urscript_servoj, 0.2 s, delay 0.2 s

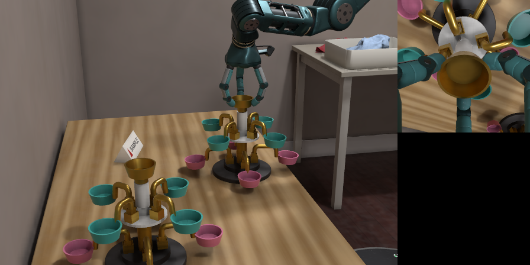R joints -23 46 54 -39 -113 -78, 572 137 211, 0 1 -100, 3 100 1, 49, tips 0 -32 152, 29 17 152, -29 17 152. Torso joints 786. Base. Camera 780 1456 598, -6 -94 -34, -100 7 -2
servoj([-0.3973, 0.8078, 0.9454, -0.6881, -1.9764, -1.3553])
rq_move(171)
set_thumb([0.000, -0.032, 0.152])
set_index([0.029, 0.017, 0.152])
set_middle([-0.029, 0.017, 0.152])
set_torso([0.786])
set_base([0.000, 0.000, 0.0000])

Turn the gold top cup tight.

servoj([-0.4034, 0.6471, 1.2662, -0.6798, -1.7160, -1.9140])
rq_move(161)
set_thumb([0.000, -0.034, 0.152])
set_index([0.032, 0.018, 0.152])
set_middle([-0.031, 0.018, 0.152])
set_base([0.000, 0.000, 0.0002])
